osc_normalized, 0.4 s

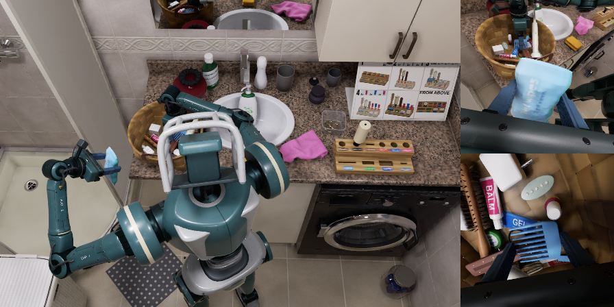R 546 -98 927, -12 8 -99, 49 -86 -13, 73. L 397 200 1131, 14 -77 -62, -98 -18 0, 61. Base. Camera -460 182 2327, 48 -25 -84, -49 -87 -2

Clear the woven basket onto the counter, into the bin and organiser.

[0.027, -0.027, 0.159, 0.000, 0.000, 0.000, -0.30, 0.000, 0.000, 0.000, 0.000, 0.000, 0.000, -0.07, 0.000, 0.000, 0.000]
